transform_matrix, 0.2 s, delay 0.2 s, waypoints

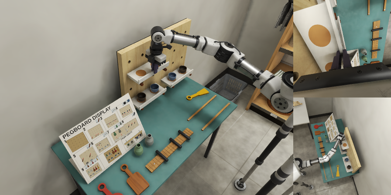R 894 30 1083, 4 0 -100, -96 28 -4, 8. Base. Camera 481 894 1801, 34 -63 -70, -88 -48 1
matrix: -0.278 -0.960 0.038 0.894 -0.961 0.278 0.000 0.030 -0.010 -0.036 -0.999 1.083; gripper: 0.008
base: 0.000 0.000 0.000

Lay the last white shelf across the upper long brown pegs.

matrix: -0.280 -0.959 0.039 0.895 -0.960 0.280 -0.001 0.028 -0.010 -0.038 -0.999 1.071; gripper: 0.000
